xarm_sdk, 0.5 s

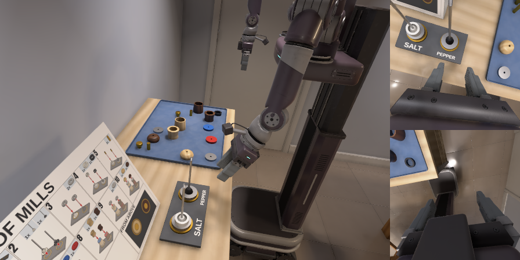R 265 -211 1064, 0 0 -100, 0 -100 0, 94. L 317 522 945, 49 5 -87, 10 -100 0, 48. Base. Camera 347 1103 1431, 9 -85 -52, -98 -16 8
right.set_servo_cartesian([265.4, -210.9, 1064.3, -179.8, 0.1, 0.1])
right.set_gripper_position(850)
left.set_servo_cartesian([316.7, 521.7, 944.9, -179.7, -29.8, 5.5])
left.set_gripper_position(432)
base.move(0.0, 0.0, 0.0)

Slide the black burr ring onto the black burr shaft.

right.set_servo_cartesian([265.3, -211.4, 1064.1, -179.7, 0.1, 0.1])
left.set_servo_cartesian([320.1, 387.3, 943.7, -180.3, -30.3, -15.9])
